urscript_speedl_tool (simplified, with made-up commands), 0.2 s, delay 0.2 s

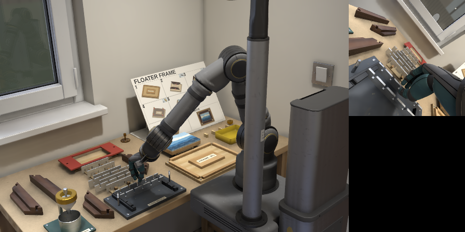R -147 690 1206, -2 100 6, -65 -7 75, 7, tips 13 30 104, 18 49 105, 3 50 105. Base. Camera 749, -1 36 93, 100 4 0

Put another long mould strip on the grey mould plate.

speedl(in_tool([0.038, 0.207, 0.011, -0.08, 0.03, 0.04]), a=5)
rq_move(244)
set_thumb([0.000, 0.000, 0.000])
set_index([0.000, 0.000, 0.000])
set_middle([0.000, 0.000, 0.000])
set_base([0.000, 0.000, 0.00])
